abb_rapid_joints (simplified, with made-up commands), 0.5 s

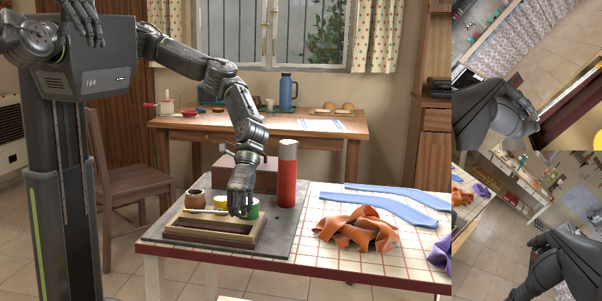R joints 25 116 0 124 105 -66 33, 398 -351 1283, 0 0 -100, 100 0 0, 81, tips 13 -10 103, 18 89 104, 3 90 105, -11 90 102, -24 88 86. L joints 71 10 -102 55 112 -38 -49, 563 -44 869, -1 0 -100, -20 98 0, 12, tips 13 -24 105, 18 -49 106, 4 -49 105, -11 -42 102, -23 -44 92. Torso joints 811. Base. Camera 1036 -952 1305, -47 84 -26, 88 48 0
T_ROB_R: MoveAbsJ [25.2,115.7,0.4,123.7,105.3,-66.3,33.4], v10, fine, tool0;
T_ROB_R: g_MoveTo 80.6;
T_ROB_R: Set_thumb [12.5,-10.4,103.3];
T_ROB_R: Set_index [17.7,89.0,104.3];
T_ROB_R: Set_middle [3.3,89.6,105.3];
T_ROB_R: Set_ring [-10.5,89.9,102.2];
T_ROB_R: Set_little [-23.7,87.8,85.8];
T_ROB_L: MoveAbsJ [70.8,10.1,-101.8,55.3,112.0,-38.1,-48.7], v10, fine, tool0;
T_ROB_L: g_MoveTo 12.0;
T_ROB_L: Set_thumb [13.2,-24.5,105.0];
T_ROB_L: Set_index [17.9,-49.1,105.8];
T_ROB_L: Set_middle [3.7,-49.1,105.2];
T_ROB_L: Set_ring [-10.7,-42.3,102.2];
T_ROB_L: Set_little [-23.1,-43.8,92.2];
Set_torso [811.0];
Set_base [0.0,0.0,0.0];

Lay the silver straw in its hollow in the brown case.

T_ROB_L: MoveAbsJ [66.5,7.2,-100.2,48.5,111.6,-36.7,-51.9], v80, fine, tool0;
T_ROB_L: g_MoveTo 0.0;
T_ROB_L: Set_thumb [14.7,-41.7,99.9];
T_ROB_L: Set_index [17.0,-38.2,101.8];
T_ROB_L: Set_middle [3.9,-43.1,102.6];
T_ROB_L: Set_little [-23.0,-43.7,92.2];
